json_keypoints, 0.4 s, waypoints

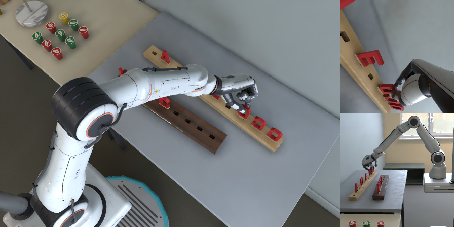R 723 -199 109, 3 -65 -76, 100 -2 5, 0, tips 22 53 176, 23 80 178, 9 62 99, -14 57 89, -30 56 79. Base. Camera 193 -308 1035, 31 30 -90, 66 -75 -2
{"arm": {"points": [719.4, -120.6, 199.8, 713.1, -198.4, 108.0, 733.1, -198.7, 109.1], "thumb": [21.8, 52.9, 176.2], "index": [23.2, 80.4, 177.9], "middle": [9.1, 61.8, 99.1], "ring": [-14.2, 57.0, 88.8], "little": [-30.0, 56.4, 79.4]}, "base": [0.0, 0.0, 0.000]}

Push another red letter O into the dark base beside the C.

{"arm": {"points": [719.5, -121.3, 223.7, 713.3, -199.0, 131.9, 733.2, -199.3, 133.0], "thumb": [22.7, 69.8, 170.2], "index": [25.2, 63.7, 172.0], "middle": [9.1, 61.7, 93.6], "ring": [-14.1, 58.1, 83.6], "little": [-29.8, 57.8, 75.4]}, "base": [0.1, -0.1, 0.000]}
